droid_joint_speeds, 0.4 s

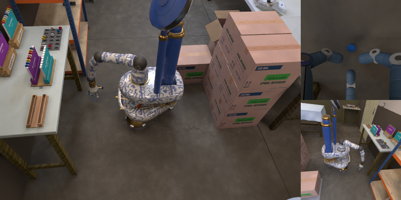R joints 24 91 2 73 -6 16 -79, 478 -181 64, -1 0 -100, 50 87 0, 32, tips 0 -24 132, 20 12 132, -21 12 132. Torso joints 101. Base. Camera 207 1260 1915, -12 -58 -80, -99 12 6

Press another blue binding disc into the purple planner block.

[0.00, 0.10, 0.00, -0.12, -0.01, 0.02, 0.00, 0.78, 0.000, 0.000, 0.000, 0.000, 0.000, 0.000, 0.000, 0.000, 0.000, 0.000, 0.000, 0.000, 0.000]
